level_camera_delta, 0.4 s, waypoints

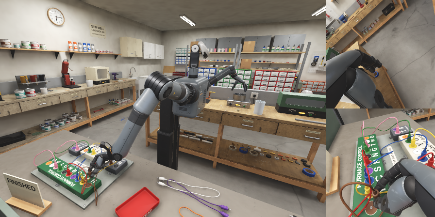R -344 543 591, -43 72 -54, -60 21 77, 1, tips 14 34 123, 24 58 125, 6 45 63, -14 43 57. L 754 276 1443, 0 100 0, -88 0 47, 96, tips 17 13 122, 29 -106 123, 6 -107 125, -18 -107 121. Base. Camera 634, 1 32 95, 100 -2 0

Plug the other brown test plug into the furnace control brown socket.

R499504491500500499499t503509498i499492497m500500500r500500500 L500500500500500500500 B500500500
